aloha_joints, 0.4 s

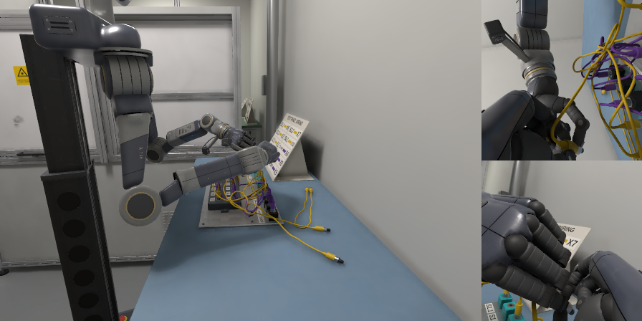R joints 78 19 -80 97 86 -49 -41, 496 -86 149, 24 70 -67, 74 31 60, 2, tips 17 34 106, 18 57 108, 6 45 63, -10 43 56, -22 41 51. L joints 31 21 -65 103 52 -45 -92, 477 -86 170, 77 -36 -53, 32 93 -18, 0, tips 15 -36 124, 18 -59 125, 7 -44 72, -10 -40 64, -21 -39 58. Torso joints 670. Base. Camera 100 -929 405, 34 90 -26, 93 -36 -1
[0.540, 0.374, -1.140, 1.799, 0.911, -0.793, -1.601, 0.00, 0.015, -0.036, 0.124, 0.018, -0.059, 0.125, 0.007, -0.044, 0.072, -0.010, -0.040, 0.064, -0.021, -0.039, 0.058, 1.368, 0.326, -1.398, 1.690, 1.507, -0.861, -0.716, 0.02, 0.017, 0.034, 0.106, 0.018, 0.057, 0.108, 0.006, 0.045, 0.063, -0.010, 0.043, 0.056, -0.022, 0.041, 0.051, 0.670, 0.000, 0.000, 0.000]

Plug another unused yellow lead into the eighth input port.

[0.536, 0.373, -1.141, 1.801, 0.906, -0.793, -1.596, 0.00, 0.018, -0.060, 0.114, 0.020, -0.036, 0.115, 0.007, -0.044, 0.067, -0.010, -0.040, 0.061, -0.020, -0.040, 0.054, 1.368, 0.326, -1.397, 1.690, 1.506, -0.860, -0.715, 0.00, 0.020, 0.050, 0.098, 0.021, 0.043, 0.100, 0.006, 0.045, 0.063, -0.011, 0.043, 0.056, -0.021, 0.041, 0.051, 0.670, 0.000, 0.000, 0.000]
